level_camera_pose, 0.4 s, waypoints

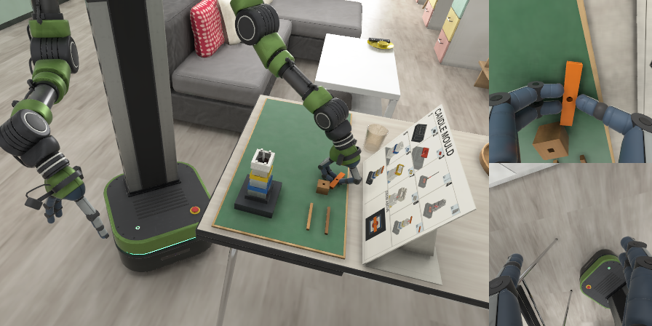R -351 658 529, 5 99 -12, -92 9 39, 126, tips 0 -75 146, 12 74 147, -12 74 147. L 334 753 805, 0 100 0, 80 0 -60, 14, tips 0 15 126, 12 -16 128, -12 -17 128. Base. Camera 1518, 4 65 76, 100 -6 0
R412665382505599488408509539126t500500500i500500500m500500500 L583688451500600500580500440014t500500500i500500500m500500500 B500500500

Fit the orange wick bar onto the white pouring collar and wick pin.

L583686451500600500580500441000t500497500i500503500m500503500
